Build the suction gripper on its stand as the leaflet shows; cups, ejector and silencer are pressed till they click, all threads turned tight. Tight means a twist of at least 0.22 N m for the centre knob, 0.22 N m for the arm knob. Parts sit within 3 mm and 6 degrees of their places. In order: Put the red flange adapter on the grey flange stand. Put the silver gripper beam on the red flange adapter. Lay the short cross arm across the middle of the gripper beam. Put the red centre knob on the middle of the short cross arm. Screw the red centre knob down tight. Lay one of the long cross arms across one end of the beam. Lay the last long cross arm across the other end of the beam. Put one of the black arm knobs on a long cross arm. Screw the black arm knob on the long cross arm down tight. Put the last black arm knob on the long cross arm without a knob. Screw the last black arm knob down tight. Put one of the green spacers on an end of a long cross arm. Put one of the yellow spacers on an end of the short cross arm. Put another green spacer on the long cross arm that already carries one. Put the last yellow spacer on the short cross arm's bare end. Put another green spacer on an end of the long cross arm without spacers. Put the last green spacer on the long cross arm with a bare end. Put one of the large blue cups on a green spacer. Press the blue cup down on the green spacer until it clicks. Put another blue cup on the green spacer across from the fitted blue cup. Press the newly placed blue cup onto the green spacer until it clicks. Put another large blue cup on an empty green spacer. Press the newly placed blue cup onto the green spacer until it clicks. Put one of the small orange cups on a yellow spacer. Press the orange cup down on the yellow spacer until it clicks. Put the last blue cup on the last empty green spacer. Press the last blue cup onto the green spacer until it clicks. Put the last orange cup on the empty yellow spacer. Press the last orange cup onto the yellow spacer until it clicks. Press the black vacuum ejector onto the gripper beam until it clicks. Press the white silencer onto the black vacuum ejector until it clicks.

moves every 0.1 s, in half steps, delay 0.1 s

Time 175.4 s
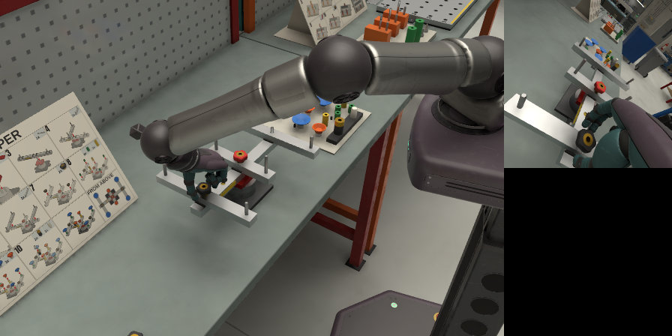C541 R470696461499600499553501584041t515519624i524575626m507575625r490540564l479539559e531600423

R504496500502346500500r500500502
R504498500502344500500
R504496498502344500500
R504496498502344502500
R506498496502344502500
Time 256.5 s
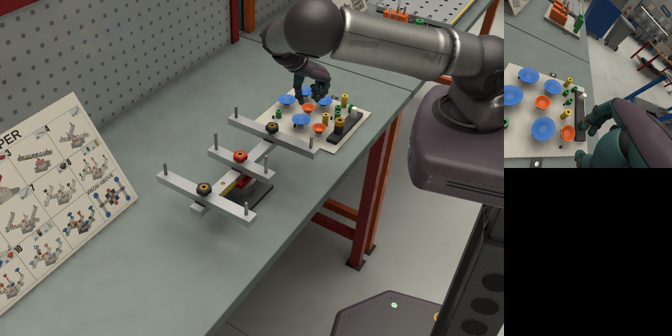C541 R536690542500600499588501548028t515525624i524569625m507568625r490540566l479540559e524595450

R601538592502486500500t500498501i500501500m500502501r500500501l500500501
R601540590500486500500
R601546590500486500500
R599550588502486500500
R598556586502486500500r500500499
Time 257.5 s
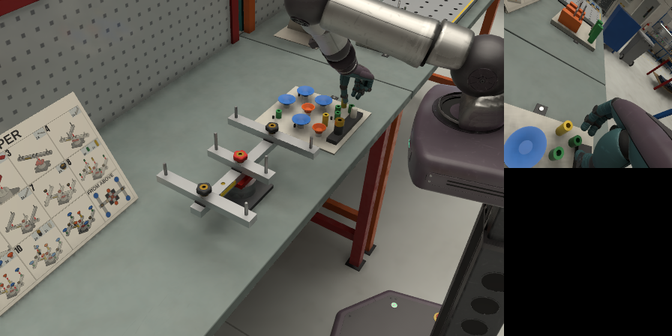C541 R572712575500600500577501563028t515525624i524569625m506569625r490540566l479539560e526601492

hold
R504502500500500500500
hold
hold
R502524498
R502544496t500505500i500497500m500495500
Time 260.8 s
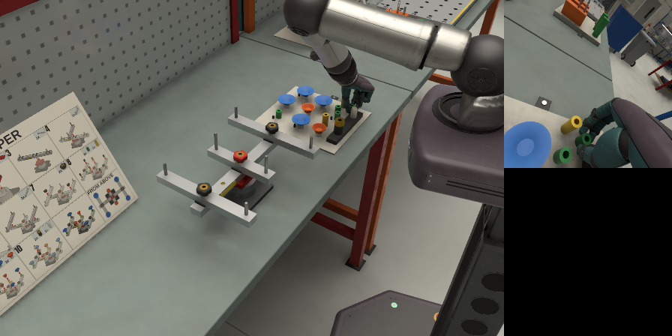C541 R573720575500600500577500564009t515534624i524561625m506557626r490541557l478542551e526609497

R500468498
R494436494500496500500
R474412478500486500500
R449408458500474500500
R426416440500462500500
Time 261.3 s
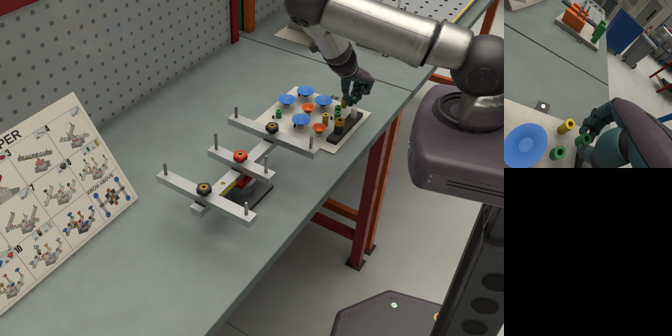C541 R571711574500600500574500567009t515534624i524561625m506557626r490543556l478542551e526602494

R413428429500454500500
R408440425500450500500
R406448422500450500500
R404454422500450500500
R404458422500450500500
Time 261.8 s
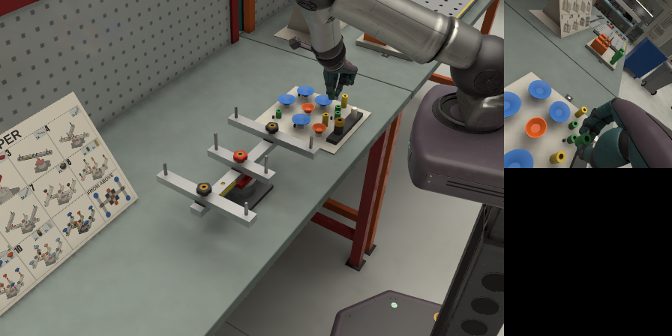C541 R553698560500600500551500586009t515534624i524561625m506557626r490543556l478542551e527586475

R404460422500450500500
R404462422500450500500
R404464422500450502500
R404466422498450502500
R404468422498450502500
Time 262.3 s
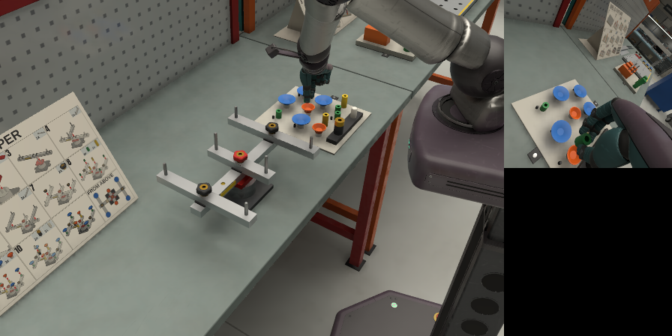C541 R534690545500600500519500598009t515534624i524561625m506557626r490543556l478542551e532576458

R404470424500450500500
R404470424500450500500
R404472424500448500500
R404472424500448500500
R406474424500450502500
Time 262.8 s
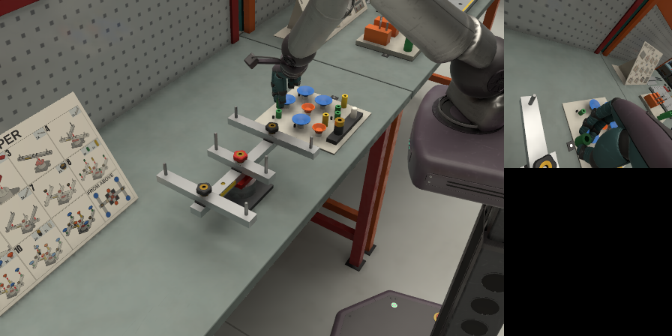C541 R514685530500600500484500599009t515534624i524561625m506557626r490543556l478542551e538568447

R406476424500450502500
R404478424500450502500
R404480424500450500500
R404480422500450500500
R404480422498450500500
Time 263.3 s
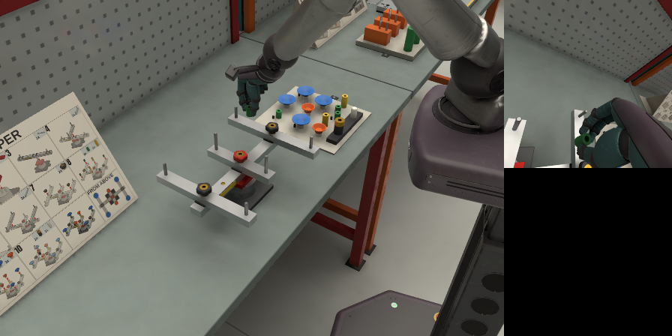C541 R495680515500600500452500588009t515534624i524561625m506557626r490543556l478542551e544563444

R406482424498450502500
R406484424498450502500
R406486424500450502500
R404488424500450502500
R404490424500448502500
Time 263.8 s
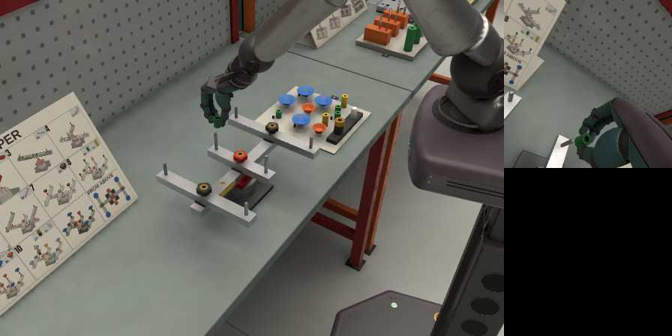C541 R477678501500600500428500569009t515534624i524561625m506557626r490543556l478542551e546560448

R404494424500448502500t501509497i499495498
R405500426500450502500t501510497m500495498
R406508424500450502500t501511496i499494498
R409520427498452500500
R428538442498462500500m500494497
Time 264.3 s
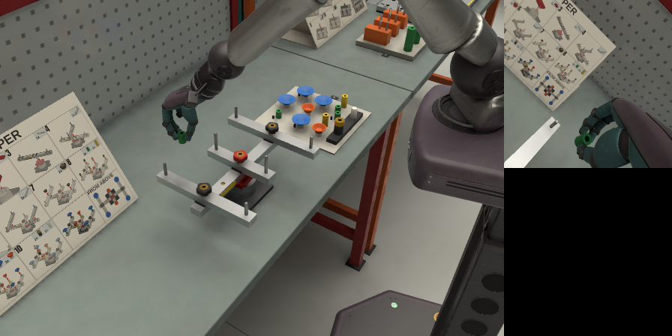C541 R458677486500600501408500540009t515534624i524560625m506557626r490543556l478542551e542562457

R451552462498474502500
R473544480498486502500
hold
R498510498t500507498i499496499m500497499
hold
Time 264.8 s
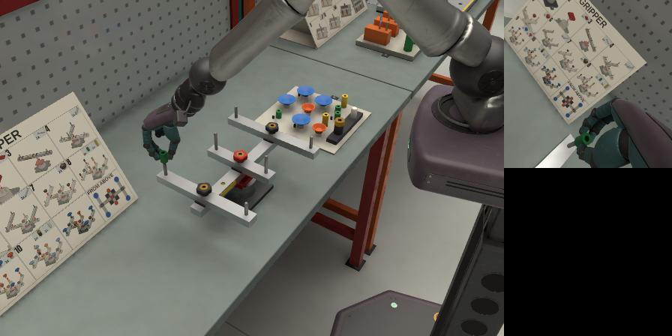C541 R447685478500600500403500523009t516534624i524560625m506556626r490543556l478542551e536570464

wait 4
R504498502
hold
hold
R504498502
R504502504
R502506504502500502500
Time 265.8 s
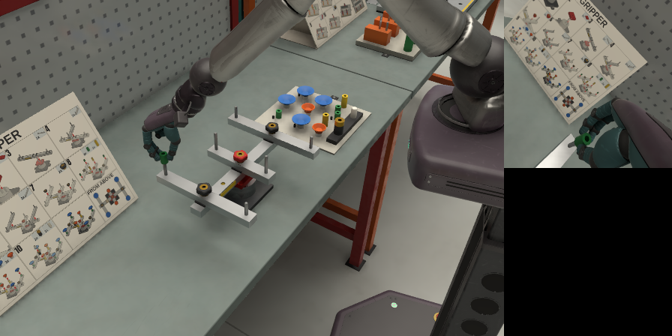C541 R447686478500600500403500523010t515534624i524561625m507557626r490543556l478542551e535570464

R502510504
R502510502
R504512500
hold
hold
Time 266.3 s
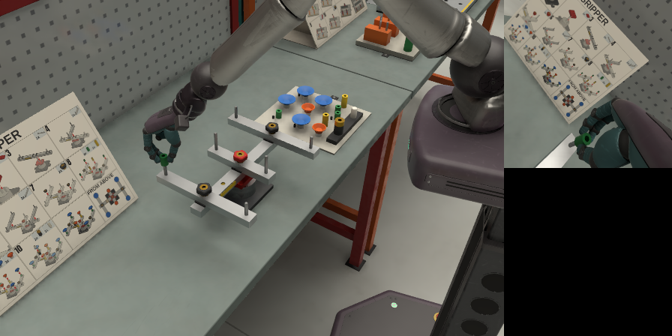C541 R447688478499600500403499523010t515534624i524561625m507557626r490543556l478542551e535571464

hold
hold
hold
R502516502
R502532502
R502542502
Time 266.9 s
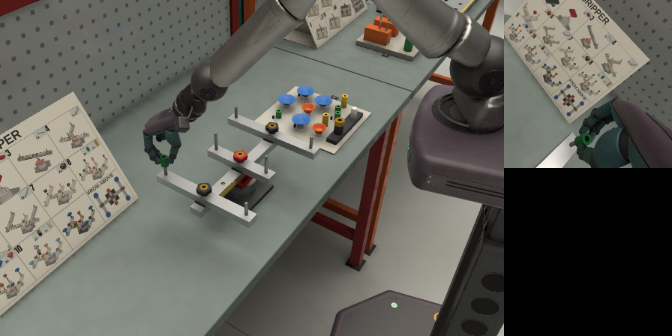C541 R447689478499600500403499523010t515534624i524561625m507557626r490543556l478542551e534572464

R502540502t500505499i499497499
R504528502t500502500i500499500m500499500
Rt500499500i500501500m500501500
Rt500497500i500503500m500504500
Rt500495500i500505500m500506500
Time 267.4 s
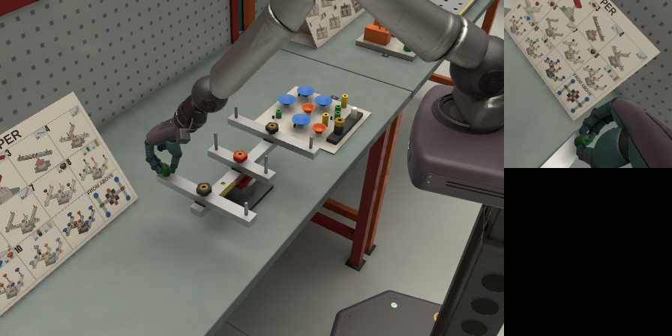C541 R447696478499600500403499523011t516533625i524561625m507557626r490543556l478542551e531576463

Rt500492500i500509500m500512500r500499502l500499501
Rt500495500i500505500m500509499r500498506l501498505
Ri500502500m500505499r500499505l500499504
Rr500499503l500499503
Rr500500502l500500502
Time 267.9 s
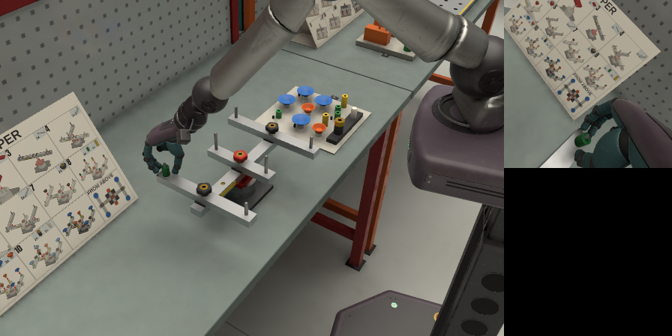C541 R447696478499600500403499523028t515526624i524569625m507569625r490541561l478540555e531576464

Rr500500502
Rr500500502l501500502
Rr500500502
Rr500500502l500500502
hold
Rr500499501
Rr500499501l501499501
R502492500
R504462502
R508428505
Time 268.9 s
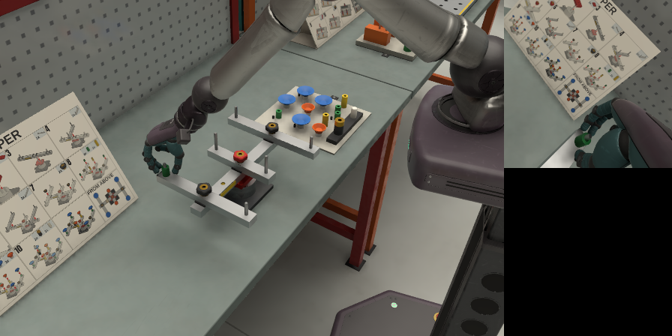C541 R447696478499600500403499523028t515525624i524568625m507569625r490540566l479539560e531576463

R526408522500506500500
R551408542498512500500t500499500i500501500m500501500
R577426566498520500500
R594448582498526500500
R605468590500528500500
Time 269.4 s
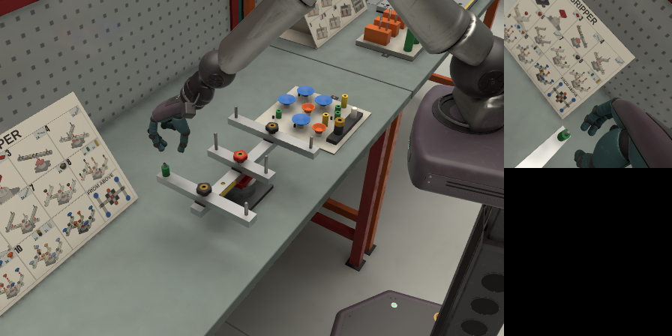C541 R453681483499600500404499528029t515525624i524569625m507569625r490540566l479539560e540565465

R609482593500530498500
R613494595500530498500
R613502595500532498500
R615506597500532500500
R613510595500532500500
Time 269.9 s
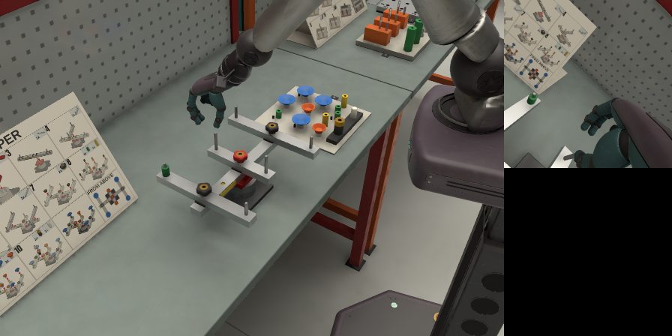C541 R474678501499600500411499546030t515525624i524569625m507570625r490540566l479539560e548556467

R613514597500530500500
R613516595500530500500
R613520595500530500500
R613522593500530498500
R611524593500530498500
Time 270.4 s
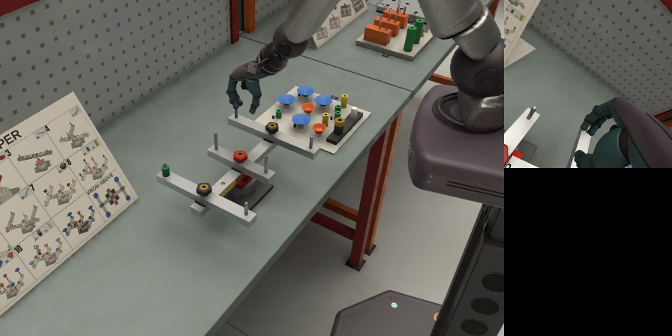C541 R496680520499600500423499564030t515525624i524569625m507570625r490540566l479539560e553553475

R611524595500530500500
R611526595500532500500
R611530593500532500500
R609530593500530500500
R611532591500530500500
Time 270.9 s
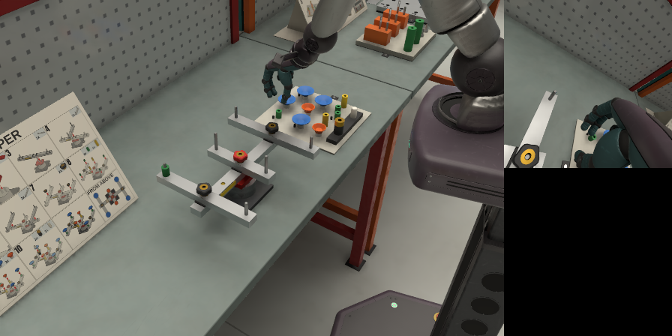C541 R517686539499600500438500578030t515525624i524569625m507570625r490540566l479539560e556554487

R611534593500530500500
R609536591500530500500
R609538593500530500500
R609540591500530498500
R609542591500530498500
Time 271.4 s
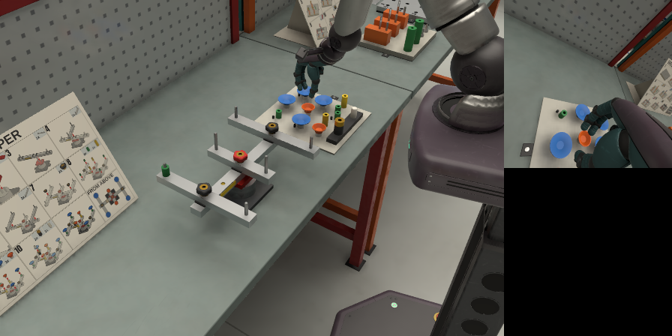C541 R536692555499600500453500588030t515525624i524569625m507570625r490540566l479539560e560559503

R607544589500530500500
R605548589502528500500
R604552586502528500500
R592558575502526500500
R577560562500522500500
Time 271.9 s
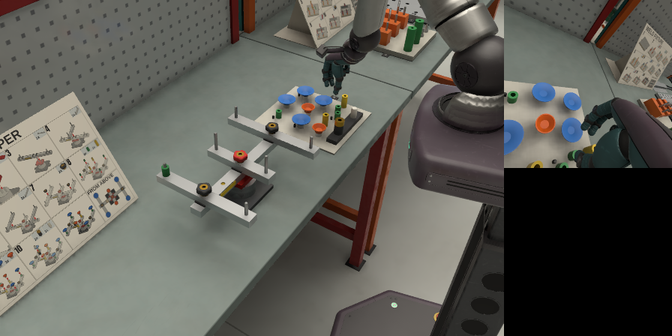C541 R559702575500600500474500596030t515525624i524569625m507570625r490540566l479539560e567568519

R551546540
R529526520
hold
hold
hold
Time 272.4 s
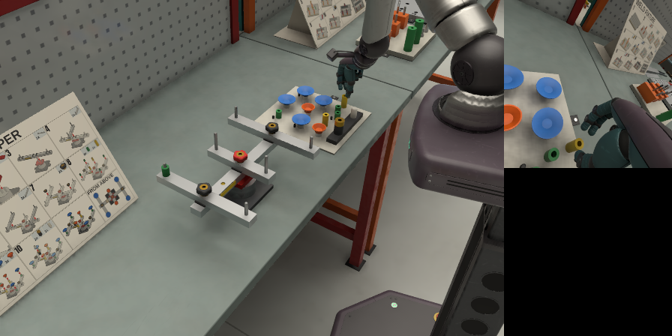C541 R569710583500600499483501599030t515525624i524569625m507570625r490540566l479539560e570575528

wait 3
R500498496
hold
hold
R500498498
hold
hold
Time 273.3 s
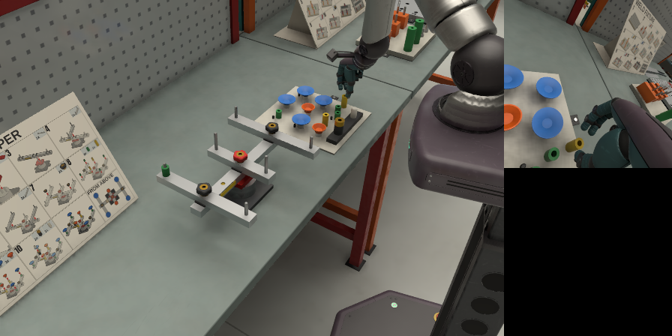C541 R569710583500600500483500599030t515525624i524569625m507570625r490540566l479539560e570576527

R500516498
R502530498
R502542496
R502540498
R502528496
hold
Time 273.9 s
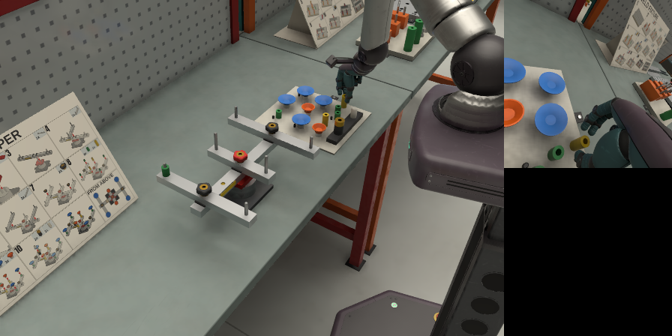C541 R569715583500600499483501599030t515525624i524569625m507570625r490540566l479539560e568580530

hold
Rt500505500i500495500m500495500
hold
Rt500505500i500495500m500495500
Rt500505500i500495500m500495500
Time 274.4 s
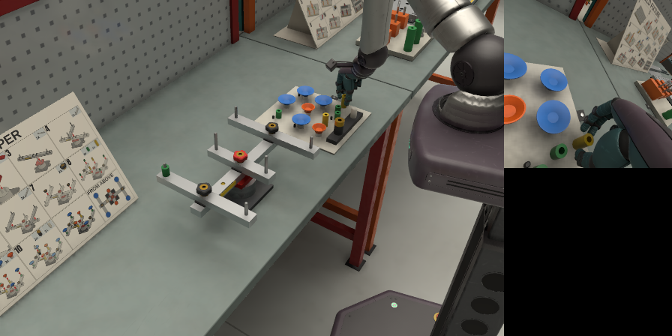C541 R569717583500600500483500599025t515527624i524567625m507567625r490540566l479539560e568582531

Ri500495500m500495500
Rt500504500i500495500m500495500
Rt500505500i500495500m500495500
Rt499500500m500499500
Rt500505498i499498499m499498499l500500499
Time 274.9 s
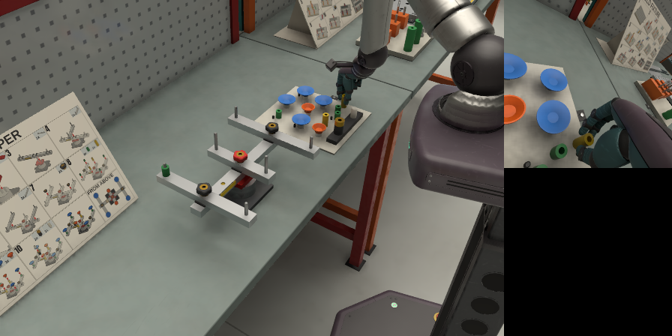C541 R569717583500600500483500599012t515532625i524560626m507560626r490540566l479539560e568582531

Rt501510497i499497499m499497498r500500497l500500498
Rt502514495i499496498m499495497l501500497
Rt501510497i499496498m500496498r500500497
Ri499494498m500494498r500500497l501501497
Rt500507498i499495498m500495498r500500497
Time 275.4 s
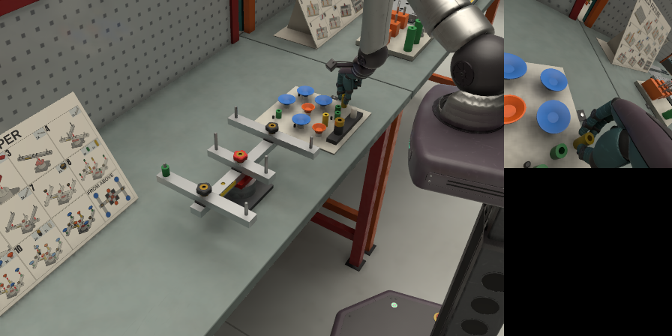C541 R569717583500600500483500599010t515534624i524559625m506560625r490540563l479539557e568582531

Ri499495499r500500497l500500498
Rr500500497l500500498
Rl500500498
R500494498
R498472496r500501498l500501499
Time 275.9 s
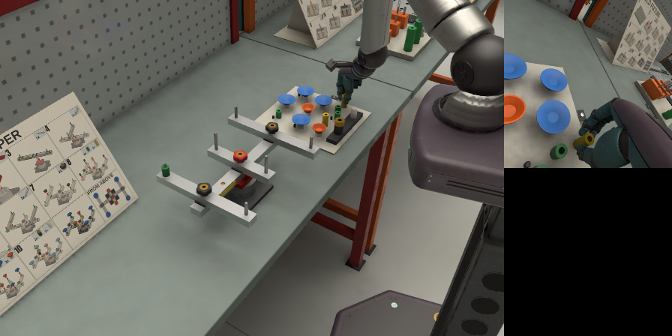C541 R569717583500600500483500599010t515533624i523559626m506559625r490540559l479540553e568582531

R493446491500498500500
R470426472500488500500
R446420450500478500500m500496499r499501499l500501499
R423424428500468500500
R410430417500462500500
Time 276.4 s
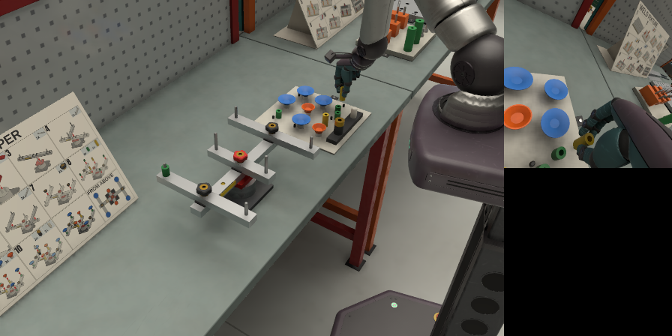C541 R565708580500600500478500598010t515533624i523559626m506559625r490541557l479541552e568573525

R405436410500460500500r500502499
R403440408500458500500
R399444406500458500500
R397448406500458500500
R397452404500458500500
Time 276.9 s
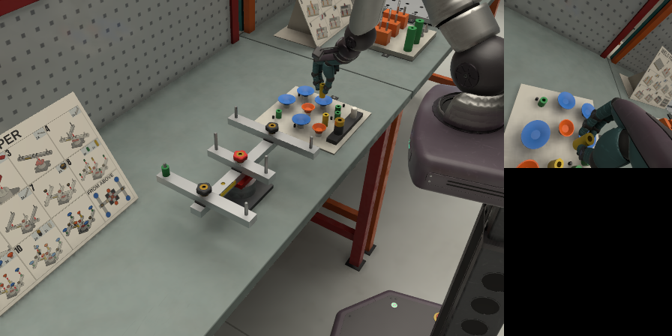C541 R546695563500600500453500588011t515533624i523559626m506560626r490543556l478541552e566561511

R397452406500458502500
R397454404500456502500
R397454406498456502500
R397456404498456500500
R395458404500456500500
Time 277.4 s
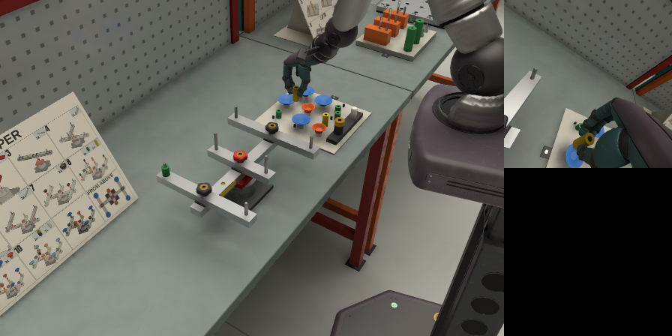C541 R525686545500600500430500571011t515533624i523559626m506560626r490543556l478541551e566553500

R395460404500456500500
R395462404500456500500
R395464404500458502500
R395466404500456502500
R395470402500456502500
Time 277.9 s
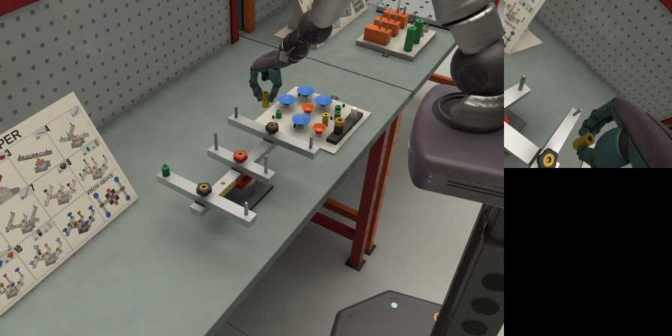C541 R506679528500600500413500550011t515533624i523559626m506560626r490543556l478541551e566550493

R393474401500456500500
R393480403498456500500
R399490408498458500500
R421512428500466502500m500495497
R448530450500478502500t501509498i499495498m500494497
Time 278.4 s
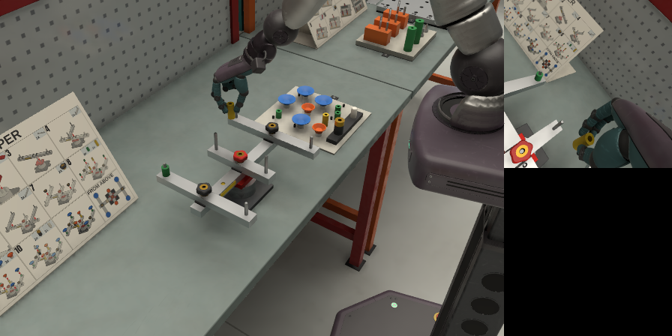C541 R483674507501600500402500520011t515534624i523559626m506560626r490543556l478541551e563552495

R472530470500488502500t501508498m500495498
hold
Ri500497499
hold
hold
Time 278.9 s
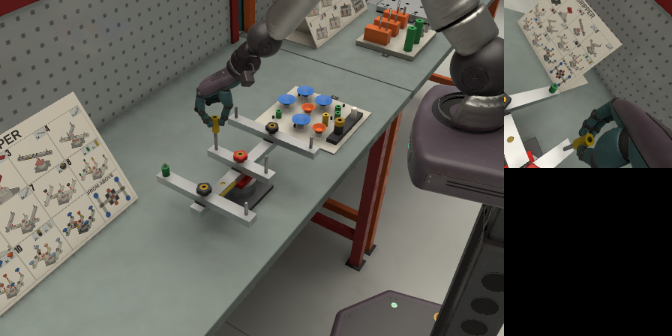C541 R476678500500600500400500510011t515533624i523558625m507559625r490543556l478541551e558557496

hold
hold
R504500502
hold
R504500502
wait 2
R502504500
R500508502
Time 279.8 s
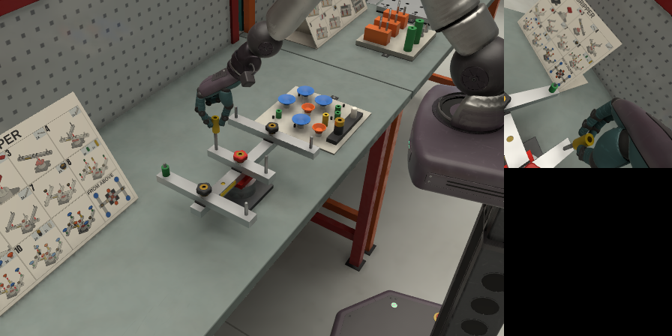C541 R476679501500600500400500510011t515533624i524558625m507559625r490543556l478541551e558557497

R500512502
R500514502
hold
hold
hold
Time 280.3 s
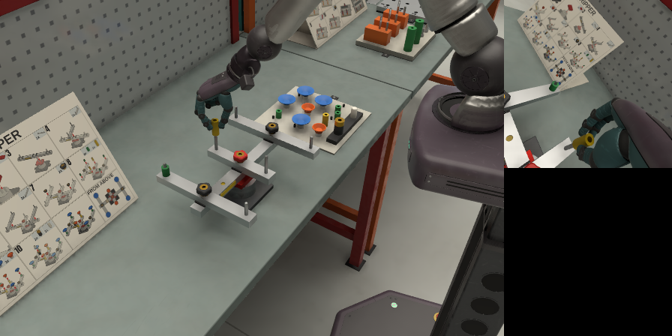C541 R476681501500600500400500510011t515533624i524558625m507559625r490543556l478541551e556558497

hold
R502524498
R502548500
R502564500
R502564500t501506498i499497499m500497498
R504546500t500502500i500499500m500499500
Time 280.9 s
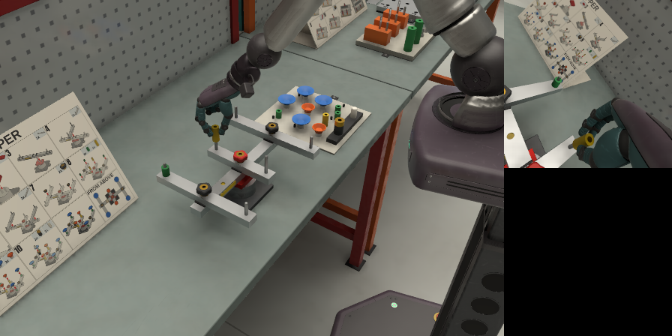C541 R476685501500600500400500510011t515533624i524558625m507559625r490543556l478541551e552562497

R504526498500500500500t500499500i500501500m500501500
Rt500497500i500503500m500503500
R502502500t500495500i500505500m500505500
Rt500492500i500509500m500509500r500498503l500499502
Rt500495500i500507500m500507500r500497504l500498506
